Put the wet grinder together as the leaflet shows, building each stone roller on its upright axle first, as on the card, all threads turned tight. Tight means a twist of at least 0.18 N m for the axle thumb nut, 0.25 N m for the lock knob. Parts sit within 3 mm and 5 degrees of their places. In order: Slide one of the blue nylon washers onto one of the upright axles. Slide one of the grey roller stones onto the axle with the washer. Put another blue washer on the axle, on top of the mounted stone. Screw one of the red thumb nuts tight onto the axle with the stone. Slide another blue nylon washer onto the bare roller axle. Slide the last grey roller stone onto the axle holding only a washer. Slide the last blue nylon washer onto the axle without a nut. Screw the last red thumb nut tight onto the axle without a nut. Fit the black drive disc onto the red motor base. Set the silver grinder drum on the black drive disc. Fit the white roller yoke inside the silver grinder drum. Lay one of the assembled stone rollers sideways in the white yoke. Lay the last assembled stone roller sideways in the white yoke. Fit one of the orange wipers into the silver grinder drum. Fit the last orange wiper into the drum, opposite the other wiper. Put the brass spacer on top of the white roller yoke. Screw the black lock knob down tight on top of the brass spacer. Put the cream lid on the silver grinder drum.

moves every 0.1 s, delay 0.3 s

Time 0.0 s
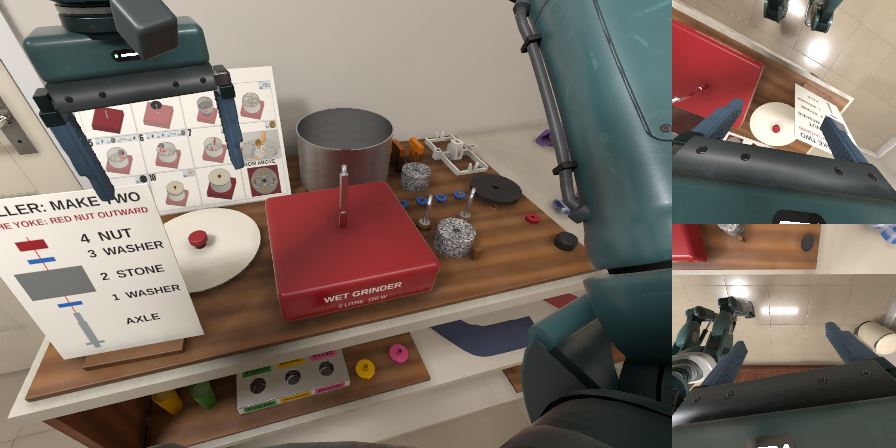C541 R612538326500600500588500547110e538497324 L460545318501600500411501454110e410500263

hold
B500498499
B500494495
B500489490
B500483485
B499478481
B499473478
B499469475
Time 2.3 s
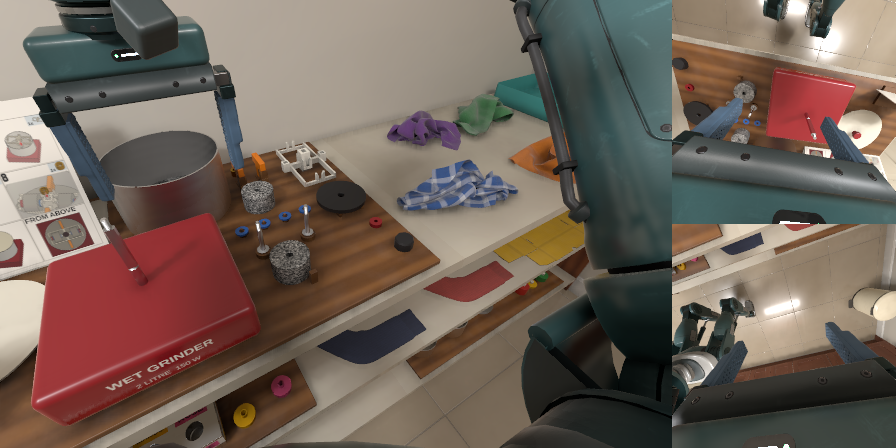C541 R612538326500600500588500547110e537497323 L460545318501600500411501454110e410500262

B509483484
B511477479
B513472475
B515468472
B517466469
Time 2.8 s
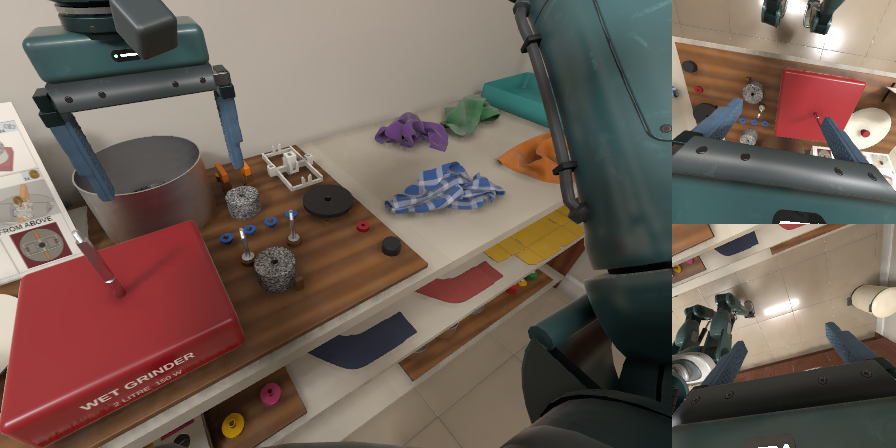C541 R612538326500600500588500547110e536497323 L460545318501600500411501454110e409500261

B518464467
B518463466
B517463466
B517464467
B516467470
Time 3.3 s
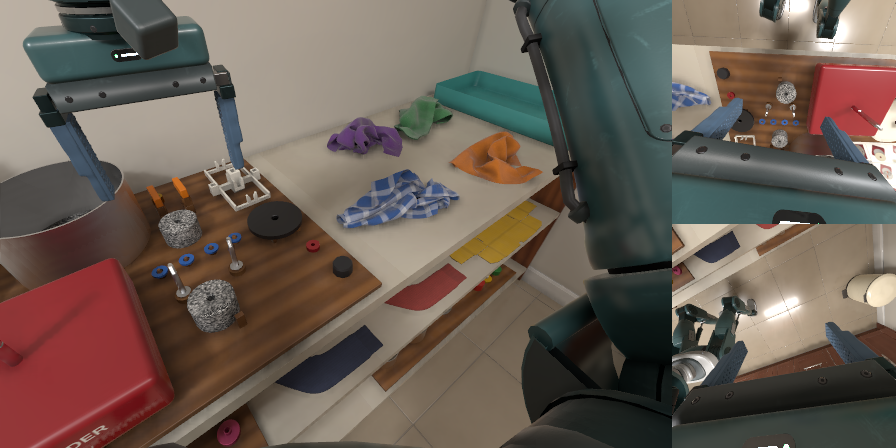C541 R612538326500600500588500547110e536497322 L460545318501600500411501454110e409500260

B514471473
B512475477
B510480481
B507486487
B504492493
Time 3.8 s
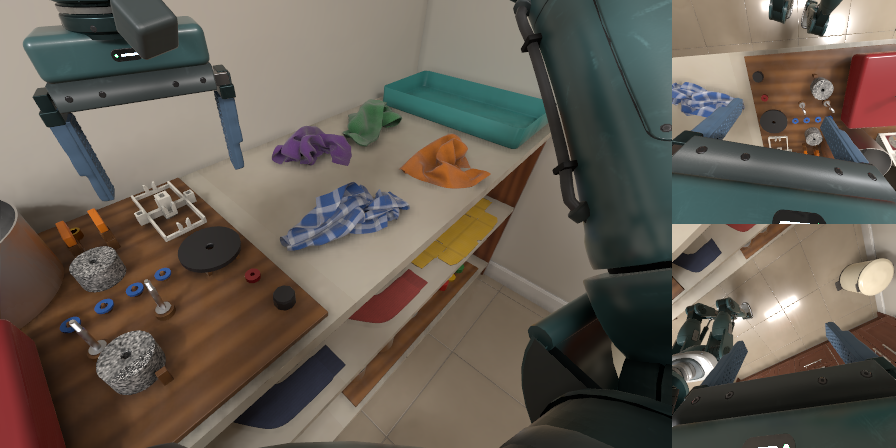C541 R612538326500600500588500547110e536497322 L460545318501600500411501454110e409500261

hold
hold
hold
hold
hold
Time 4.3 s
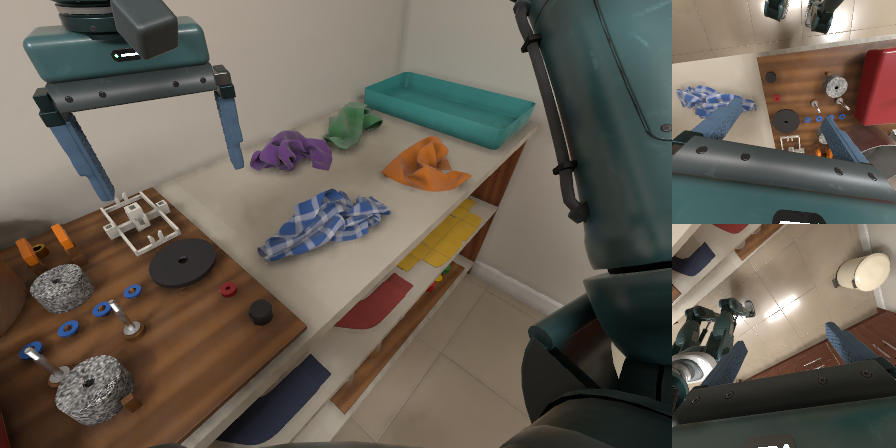C541 R612538326500600500588500547110e538497324 L460545318501600500411501454110e410500263

L498503501
L494507503500502500500
L485517507499504500500
L477528511498506500460
L469538514498508499460
L465543516498509499460
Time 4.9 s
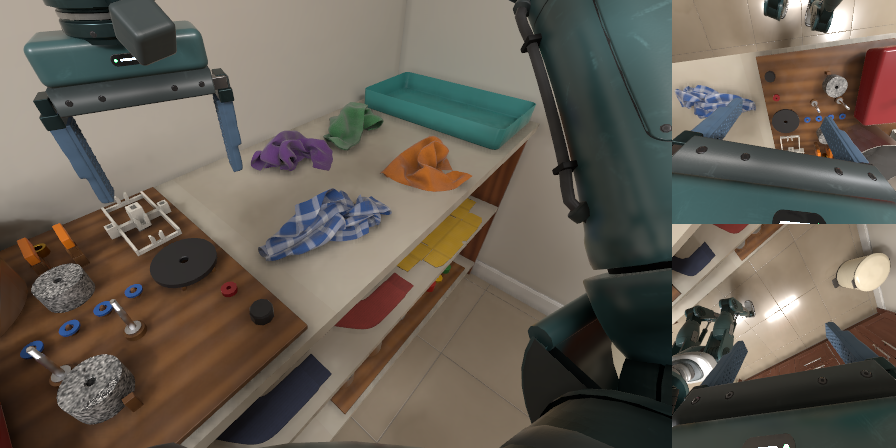C541 R612538326500600500588500547110e538497324 L459547319501600500411501455110e410501263

L463545516499509499460e485525502
L462546516500510500460
L462545515500510500463
L463545514500509500500
L463546514501509500500
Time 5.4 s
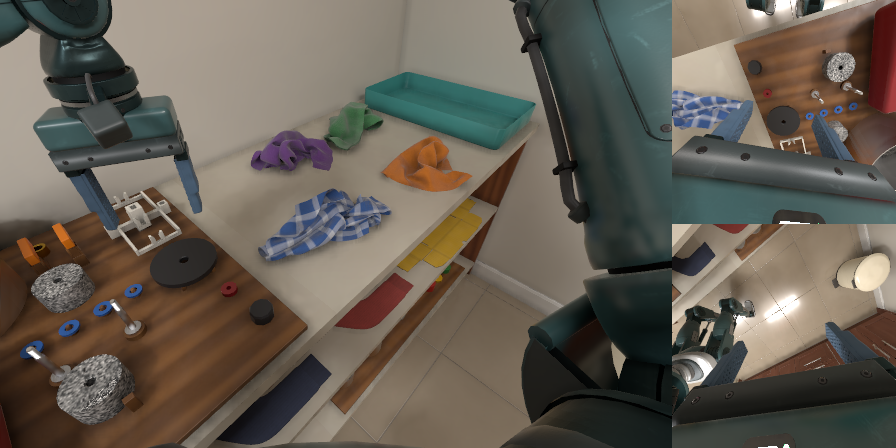C541 R612538326500600500588500547110e538497324 L443566326502600497405501468079e402513265

L463547514502509500500e492525500
L464548512502510500500e494525501
L467548511502511500500e496525501
L473545509502511500500
L479539507502510501500
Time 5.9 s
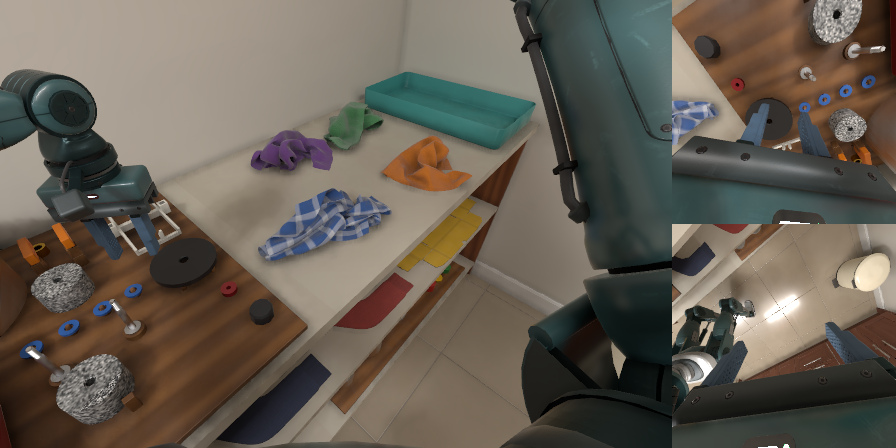C541 R612537326500600500588500547110e538497324 L423590333501600497401501484042e396527265

L488526504501508501500
L495514502501505500500
L499504501
L499501500
hold
